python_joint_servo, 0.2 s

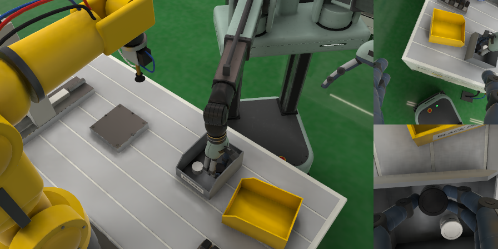R joints 21 88 165 5 -81 25, 629 -371 52, 14 5 -99, 68 -73 6, 31, tips 0 -30 145, 12 18 146, -12 20 146. L joints -11 117 137 18 -90 78, 626 -16 366, 36 -39 -85, -49 -85 18, 126, tips 0 75 145, 12 -74 147, -12 -74 147. Torso joints 661. Camera 1273 -483 1087, -63 2 -77, 7 100 -4
right.servo_j([0.370, 1.529, 0.165, 0.093, -1.416, 0.431])
right.gripper.move(0.031)
right.move_thumb(0.000, -0.030, 0.145)
right.move_index(0.012, 0.018, 0.146)
right.move_middle(-0.012, 0.020, 0.146)
left.servo_j([-0.183, 2.045, 0.137, 0.321, -1.579, 1.367])
left.gripper.move(0.126)
left.move_thumb(0.000, 0.075, 0.145)
left.move_index(0.012, -0.074, 0.147)
left.move_middle(-0.012, -0.074, 0.147)
torso.move(0.661)

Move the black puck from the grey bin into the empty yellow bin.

right.servo_j([0.374, 1.614, 0.162, 0.093, -1.502, 0.435])
right.gripper.move(0.016)
right.move_thumb(0.000, -0.013, 0.140)
right.move_index(0.012, 0.006, 0.142)
right.move_middle(-0.012, 0.007, 0.142)
